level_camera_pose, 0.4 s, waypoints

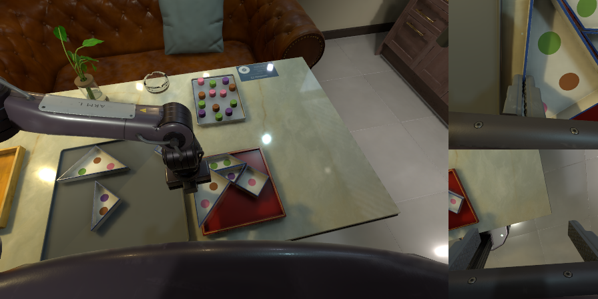R 427 211 343, 0 100 1, 100 0 3, 110. L -94 615 234, 0 100 0, 98 0 21, 3. Base. Camera 695, 0 86 51, 100 0 0
R607553336500600501600500503110 L477654309500600500598500521003 B500500500

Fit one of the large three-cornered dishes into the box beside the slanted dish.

L481655309500600500598499521000
